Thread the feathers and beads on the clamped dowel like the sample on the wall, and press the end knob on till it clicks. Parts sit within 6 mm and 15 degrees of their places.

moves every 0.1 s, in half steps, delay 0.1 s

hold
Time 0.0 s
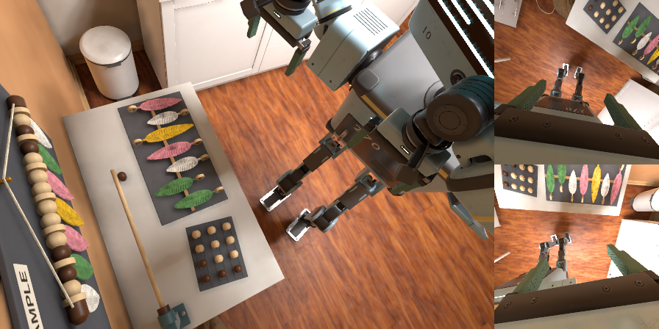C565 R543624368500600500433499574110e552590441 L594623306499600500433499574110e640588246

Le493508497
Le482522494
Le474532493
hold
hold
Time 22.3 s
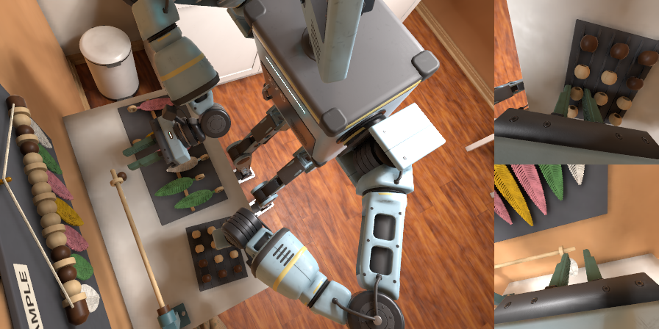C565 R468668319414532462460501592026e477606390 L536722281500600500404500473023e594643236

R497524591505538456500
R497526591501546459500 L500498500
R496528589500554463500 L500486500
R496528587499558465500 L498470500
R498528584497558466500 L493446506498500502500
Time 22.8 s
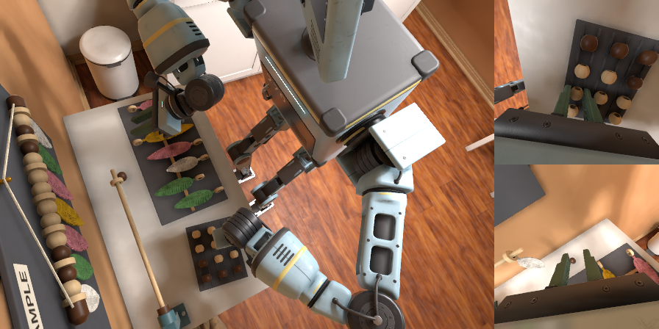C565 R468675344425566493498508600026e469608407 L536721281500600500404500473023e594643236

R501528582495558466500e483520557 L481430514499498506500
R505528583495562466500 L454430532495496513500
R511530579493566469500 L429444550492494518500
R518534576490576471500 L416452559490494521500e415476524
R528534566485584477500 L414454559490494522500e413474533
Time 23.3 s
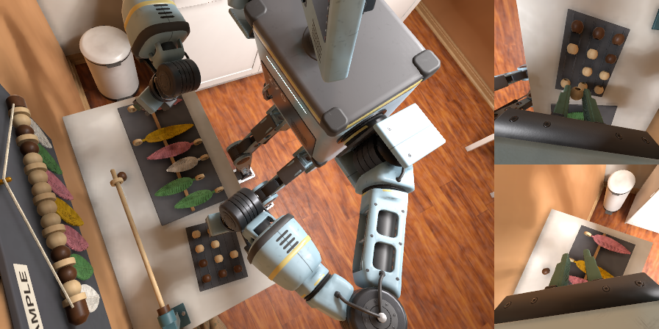C565 R469683367455586524555506583026e465615423 L527705288491600496405490470023e587636238

R543532550482592483500e496526548 L415454561491492524500e418476536
R553532536481598490500e499524541 L413454561491492526500e417478544
R554532523482598492500e499526541 L413456561491494524500e417478552
R555532517482598494500e501526543 L415456561491494524500e424478555
R557532510485600497500e502524540 L413452561491494524500e427476561
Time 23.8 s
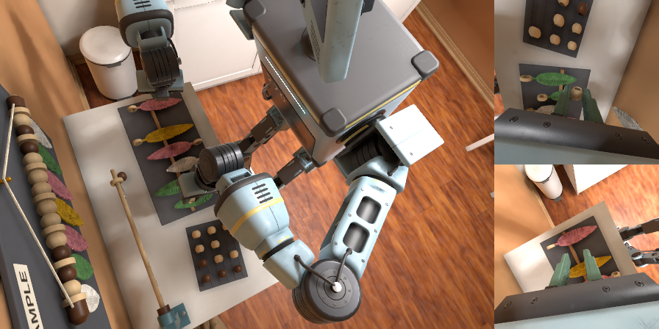C565 R481693379493595529599504511026e463623436 L503692305470594487412467466023e563630249

R558530504487600499500e503522534 L412452560491494524500e432476566
R557528498492598500500e502520526 L414456555491494526500
R554526493496592499500e501516512 L416458548489496527500
R543522491498578500500 L428464536490498522500
R533516491498562500500 L440470525492498518500
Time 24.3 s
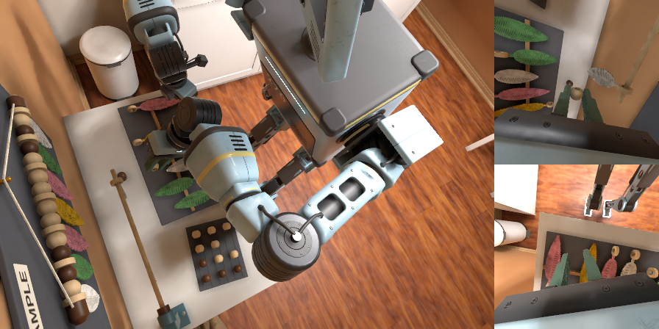C565 R496701380514598514569500428026e464629443 L480680321450584477424445465023e545624267

R521510492498542500500 L460480513495498513500
R513506495500526500500 L475488507496500509500
R505502497500512500500
hold
hold
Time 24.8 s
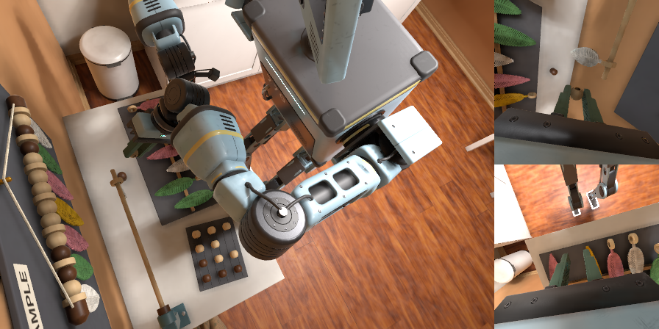C565 R501704378517598507539500408026e464631444 L470675325442576472431436467023e541622274

L500500500
L498500498
L491500496
L482498492
L468494482
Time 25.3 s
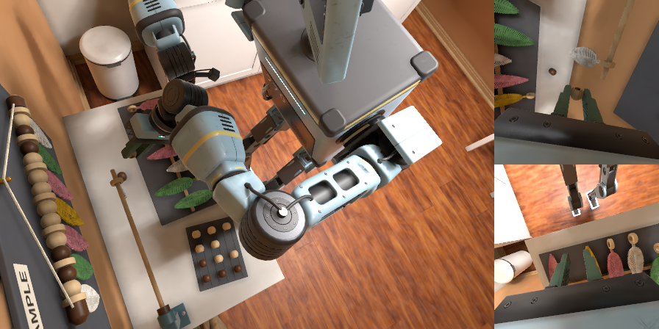C565 R501704378517598507539500408026e464631444 L469675324442577472431436467023e541623274

L454492475
L455492473
L468494474
L483496479
L495498485
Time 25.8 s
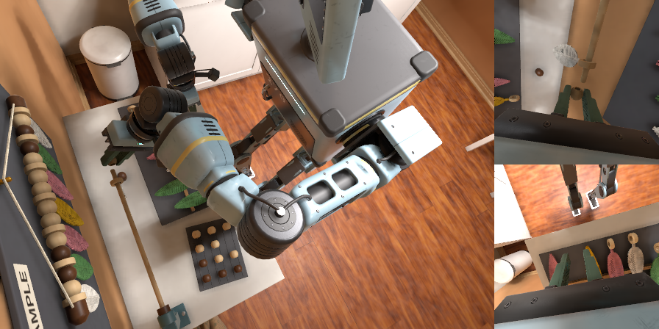C565 R501704378517598507539500408026e464631444 L459673318442577472431436467023e540623275

L500500492
hold
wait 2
L500498500
L502498500
L503498497
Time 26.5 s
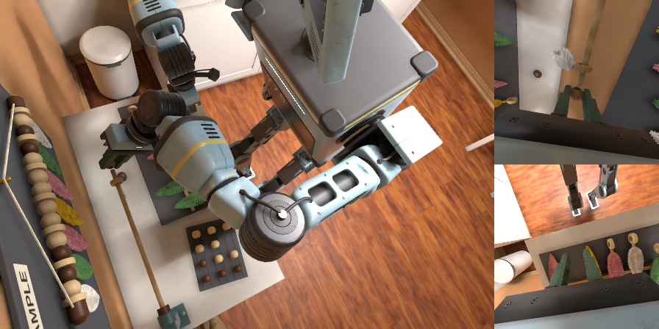C565 R501704378517598507539500408026e464631444 L458673316442577472431436467023e541624274

L505498495
L504500491
L504500491
L504500491
L504500491
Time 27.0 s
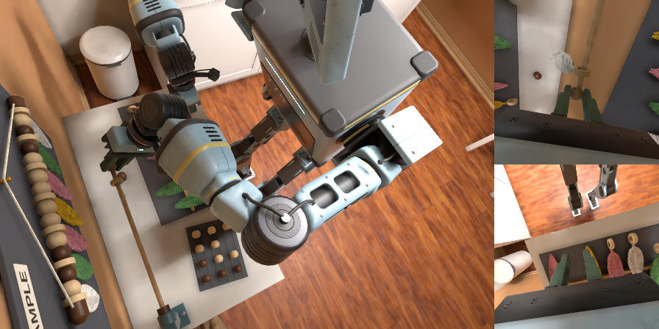C565 R501704378517598507539500408026e464631444 L460672315442577472431436467023e542623272

L504502489
L506502489
L504502491
hold
hold
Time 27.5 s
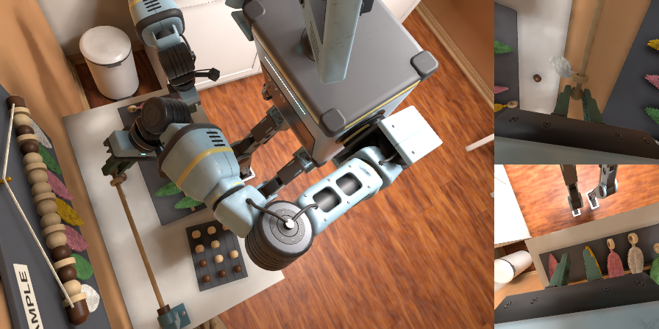C565 R501704378517598507539500408026e464631444 L461672312442576472431435467023e544623270

L504502491
L509502484
L508502482
L505502487500500500513
hold
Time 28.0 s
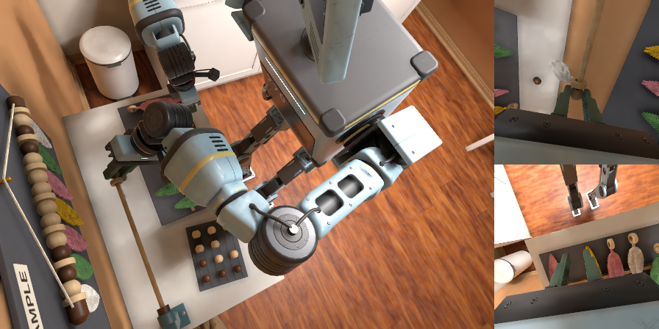C565 R501704378517598507539500408026e464631444 L462672310442576472431435467023e545623268

hold
hold
L500498502
L507490505
L520482508502500498500e506482499
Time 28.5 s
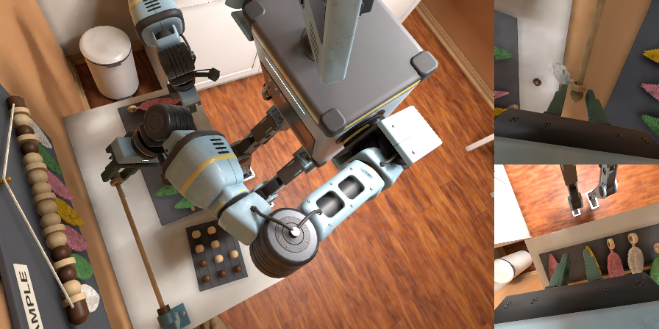C565 R501704378517598507539500408026e464631444 L462672309442576472431435467036e546623267

L546476513503500495500e518472488
R502502500 L572480513504500491500
R506502489 L590502499507502484500
R509502474502500498500 L596522480510502478500
R516504450503500495500 L587542455511504475500
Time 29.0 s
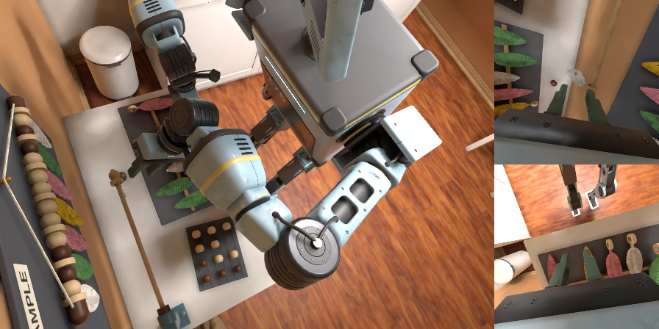C565 R502704377517598507539500408026e463631443 L480669311448582476425443466036e551619262

R521506428503500495500 L572554436509506476500
R526506411503500493500e494504397 L559560424509506476500
R529508404503500493500e501506391 L553560423509506476500
R530508402503500493500e510512392 L549558424509506476500
R530508402502500491500 L551558422509506476500
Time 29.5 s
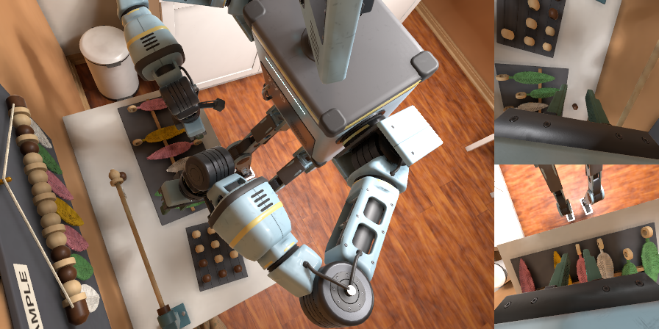C565 R508706355522597510539500408026e462633419 L497684292467593486413464466036e568626247

R529512406502500491500 L551558422510506478500
R527514415503500493500 L551558422510506478500e554526476
R521520434501500496500 L549558424508506478500e549520481
R514526452 L547554424508506478500e544520485
R508524472 L548556428508506480500e538524488
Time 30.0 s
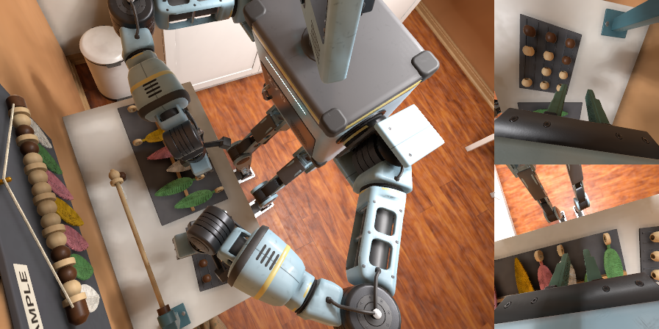C565 R515710332528595512539500408026e467638395 L510700271487599495406486469036e584634239

R503518485 L543554434506504482500e531522491
R501508494 L534548448503504487500
L525542464502502491500
L516532478
L508520488
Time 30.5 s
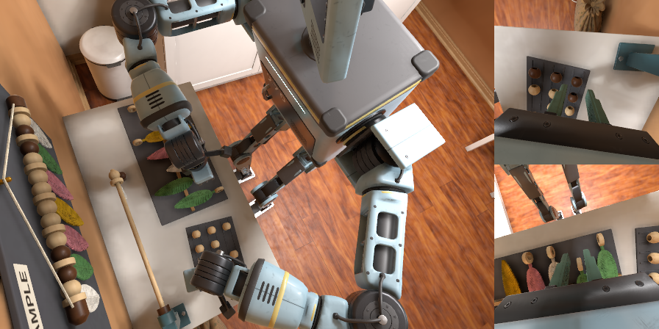C565 R516713329528595512539500408026e469641390 L520713256500600500404500472036e592640236

L501508494500500500500
L500502498
hold
hold
R500510500 L500508500
R500522498 L498518500
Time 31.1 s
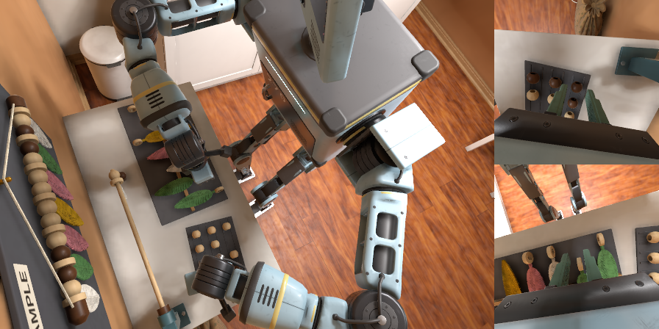C565 R516713329528595512539500408026e469641391 L520715255500600500404500472036e592641236

R500528498502500498500 L498526502
R500528498 L498528502
R500524500500500500500 L498522500
R500518500 L500514500
R500510500 L502508500
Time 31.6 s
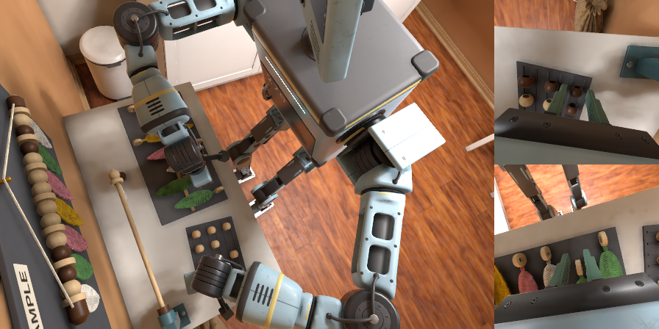C565 R516720329529595512539500408026e470645390 L519721255500600500404500472036e591644237

R500506500500500500474 L500506500500500500464
R500502500
hold
hold
R500498500
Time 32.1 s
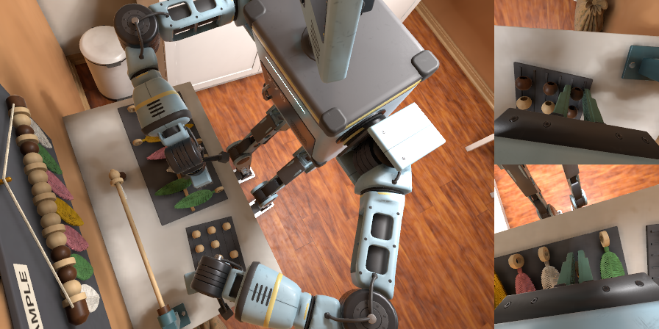C565 R516721329529595512539500408007e470646390 L520722255500600500404500472023e591644237

R500488500
R500472500
R498448502500496500500
R496432509500488500500
R487438525497464503500
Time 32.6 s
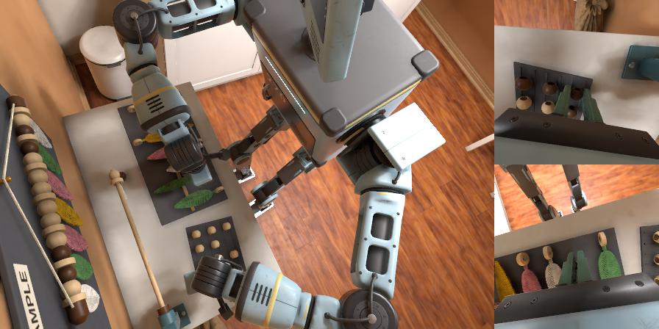C565 R516715329529595513540500408005e469643390 L520722255500600500404500472023e591644237

R479458543495438503500 L500498500
R469476556495420503500 L500486500
R463486559495410503500e491478524 L498470502
R461490557495406503500e490478529 L495448507500500502500
R456490554495402503500e489480533 L490430519499500504500
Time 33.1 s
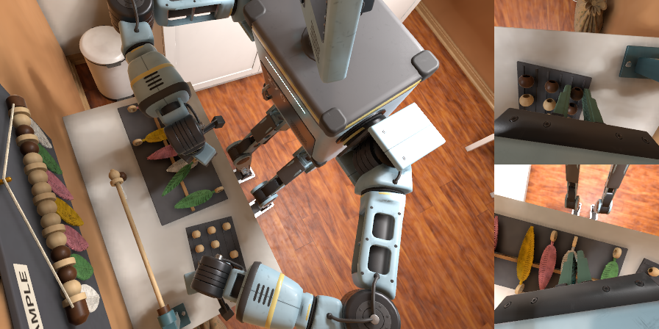C565 R509704341516596522585498447005e467635396 L519719255500600500404500472023e592643237

R452490551495402505500e489482537 L472432543496498509500e486468503
R446490544495404505500e490480541 L457446568493496516500e465472509
R440490537499404504500e491480543 L448454583492494518500
R435490530501404504500e493482542 L448458585492494520500
R433490522503402505500e490480551 L447456585492494522500
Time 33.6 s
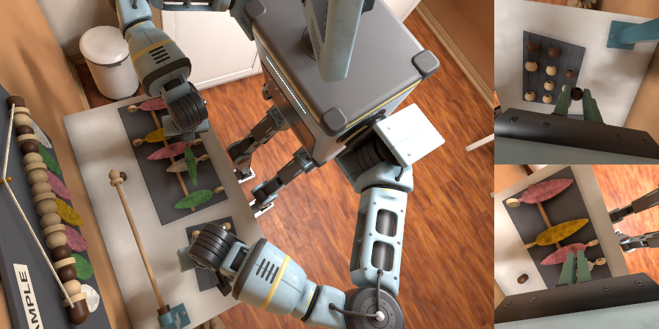C565 R496701354491597523594501534005e464630407 L512703269489599495405489470023e586636238

R432490518504404507500e494482550 L447458585492494522500
R428484515504404509500e496478558 L445454587492494522500
R425478514503406514500e498478568 L447458587492496520500
R421464513502414526500e503472571 L447456587492496520500
R417452514499424535500e508472576 L447456587492494522500
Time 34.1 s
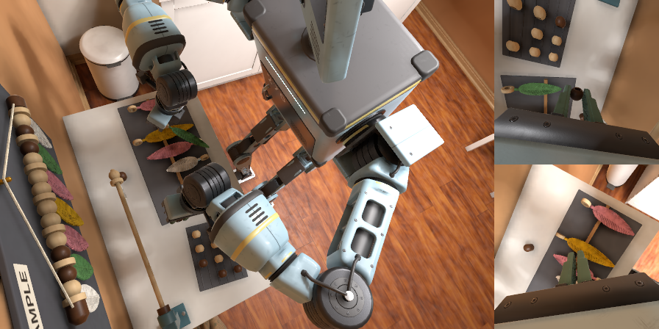C565 R476697359469595508531502595005e463624422 L497691293470595487411468467023e568630246

R421446513498440539500e510474578 L447456585492494522500
R427444511495452542500 L444458583492494522500
R435442510493460542500 L435456577490494522500
R441448511492466539500 L425460563490496521500
R451456508493474532500 L413466535492498518500
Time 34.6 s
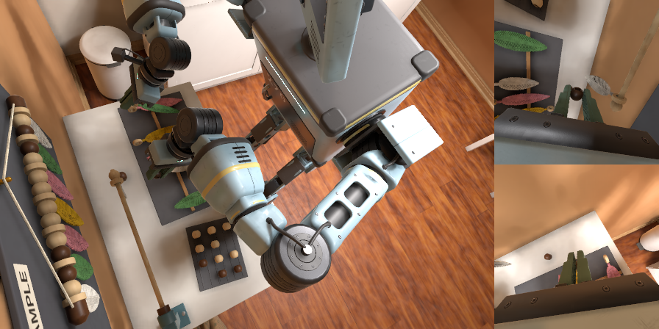C565 R455682363439577481475504597005e466619444 L482679316453585478422448465023e549624263

R460466506495480526500 L408474507493498516500
R474476502497486517500 L421484486497500513500
R484486501498490511500 L442490476498500509500
L468496474497500505500
L488498480
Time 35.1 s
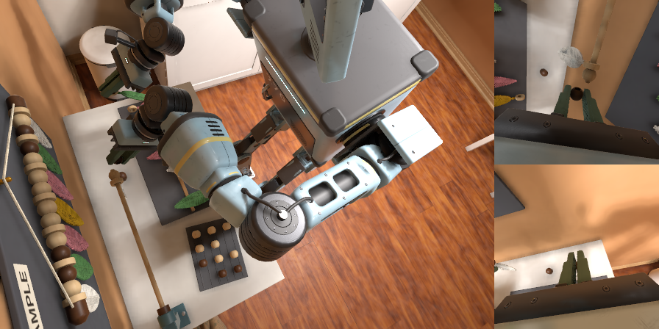C565 R446674365429562467458500591005e469620456 L461672319443577473430437467023e541623274

L497500486
R500500500500500500500
L500500500
R500500500
hold
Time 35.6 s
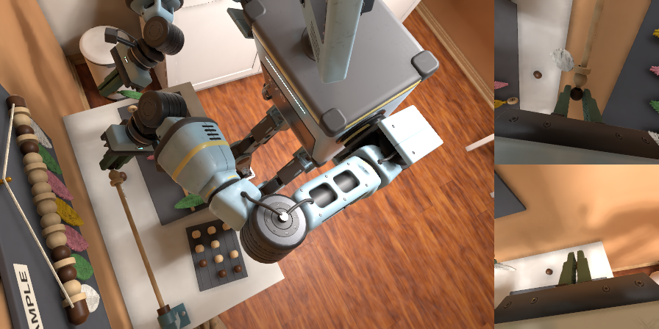C565 R446674365429561466457500590005e469620456 L459672316442577472431436467023e541624273

hold
L502500498
hold
L503500495
L505500493
